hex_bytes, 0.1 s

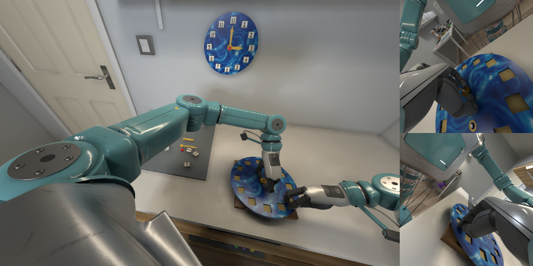R 295 457 172, -40 91 9, -89 -41 19, 0, tips 12 47 121, 22 47 125, 3 52 125. L 237 472 258, 0 100 0, -8 0 100, 13, tips 20 -27 107, 18 -65 108, 7 -45 63. Base. Head 47 41. Camera 503, 0 66 76, 100 0 0

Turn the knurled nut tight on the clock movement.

800800800800800800FFF7EE7F27F78008008008008008007FE8078017F780657FD7A80080080080080080080080881D800800800800800
